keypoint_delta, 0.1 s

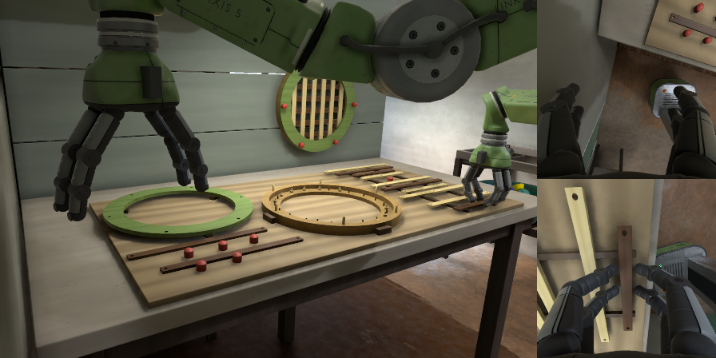R 588 318 1052, 0 100 0, 52 0 -85, 22, tips 18 -19 146, 18 19 147, -18 19 147, -18 -19 147. L -143 132 442, 0 100 0, 70 0 72, 126, tips 18 74 147, 18 -74 147, -18 -74 147, -18 74 147. Base. Camera 350, 1 25 97, 100 -3 0

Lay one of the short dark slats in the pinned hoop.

R500500500503500495497500505t500504500i500495500m500495500r500505500 L500500500500500500500500500
